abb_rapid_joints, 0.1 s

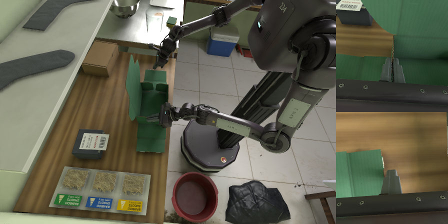R joints 21 32 -38 81 -39 -59 75, 547 -225 34, 37 -11 -92, -3 -99 11, 0. L joints -2 27 -36 91 19 -25 30, 554 181 64, 85 -5 -52, -5 -100 0, 3. Torso joints 877. Base. Camera 527 607 824, -8 -53 -85, -100 -1 10
T_ROB_R: MoveAbsJ [21.1,31.7,-38.1,81.4,-38.6,-58.6,75.0], vmax, fine, tool0;
T_ROB_R: g_MoveTo 0.0;
T_ROB_L: MoveAbsJ [-2.3,27.3,-35.8,90.9,19.0,-25.0,29.8], vmax, fine, tool0;
T_ROB_L: g_MoveTo 2.6;
Set_torso [877.5];
Set_base [0.0,0.0,0.0];

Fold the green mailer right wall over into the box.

T_ROB_R: MoveAbsJ [22.7,31.4,-41.3,77.6,-34.6,-55.2,71.8], vmax, fine, tool0;
T_ROB_L: MoveAbsJ [-2.2,27.2,-35.8,90.5,18.7,-25.2,29.8], vmax, fine, tool0;
T_ROB_L: g_MoveTo 5.0;
Set_base [-0.1,-0.1,0.0];
